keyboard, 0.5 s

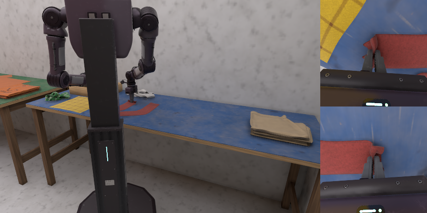R -222 560 1642, 0 100 0, 40 0 92, 3. L -449 560 1470, 0 100 0, 99 0 13, 5. Base. Camera 576, 0 35 94, 100 0 0

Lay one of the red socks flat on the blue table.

R> d12 r60 s20 x3 L> d13 r60 s21 z2
